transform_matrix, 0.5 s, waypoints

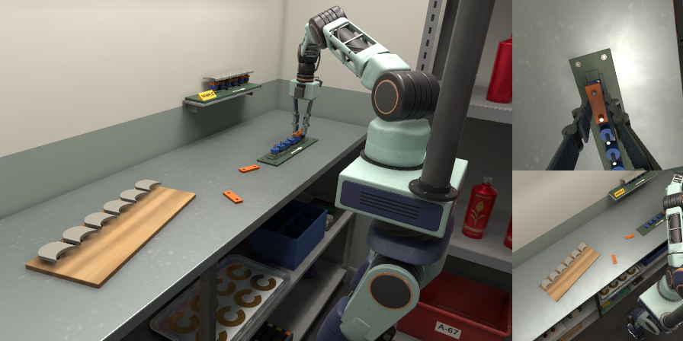R 484 -490 63, 1 -1 -100, -100 0 -1, 23. Base. Camera -156 963 531, 46 -80 -38, -86 -51 6
matrix: 0.005 -1.000 0.007 0.484 -1.000 -0.005 -0.008 -0.490 0.008 -0.007 -1.000 0.063; gripper: 0.023
base: 0.000 0.000 0.000

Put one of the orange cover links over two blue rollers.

matrix: 0.006 -1.000 0.005 0.484 -1.000 -0.006 0.004 -0.490 -0.004 -0.005 -1.000 0.056; gripper: 0.011
